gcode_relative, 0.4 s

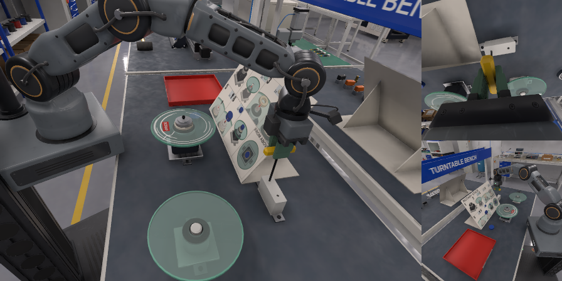R 443 -462 166, 0 -1 -100, -39 -92 1, 17. Base. Camera 51 -678 511, 50 60 -63, 80 -60 6

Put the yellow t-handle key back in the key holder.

G91 G1 X-0.1 Y0.0 Z-5.5 A0.0 B0.0 C0.0 S0.1
